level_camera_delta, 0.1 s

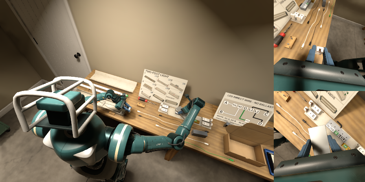R 383 871 537, -19 94 28, 84 1 54, 55. L -53 888 564, 71 67 -21, -28 -1 -96, 25. Base. Camera 1050, 1 76 65, 100 -1 0

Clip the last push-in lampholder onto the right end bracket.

R500500500500500500490 L500500500500500500476 B506527486
